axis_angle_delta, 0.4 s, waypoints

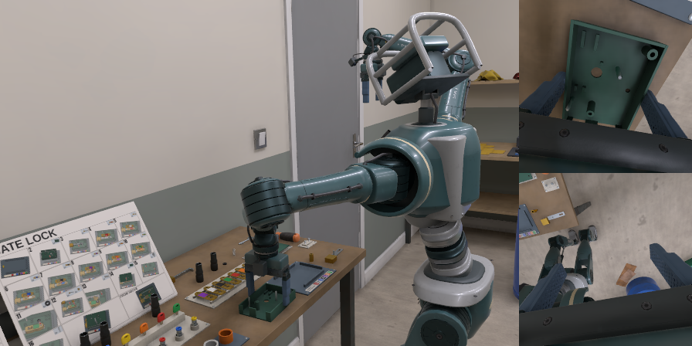R 311 -358 504, 0 0 -100, 0 -100 0, 110. L 353 288 23, 0 0 -100, -100 -8 0, 96. Base. Camera -287 1182 595, 57 -79 -21, -82 -58 -5

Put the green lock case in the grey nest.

right position: 0.0 0.0 -0.1
left position: 0.1 -0.2 1.6; rotation: -0.21 -0.44 0.87 0.6; gripper: 8.6
base: 0.0 0.0 0.0
